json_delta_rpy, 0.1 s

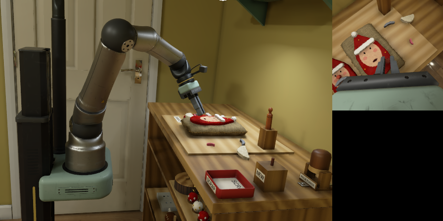R 475 9 99, 43 -32 -84, -59 -81 1, 14. Camera 75 -1113 404, 22 94 -25, 98 -21 7

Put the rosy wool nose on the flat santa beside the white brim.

{"arm": {"position": {"x": 13.0, "y": 7.6, "z": 0.9}, "rotation": {"roll": -0.4, "pitch": 0.1, "yaw": 3.5}, "grip": 0.10}}
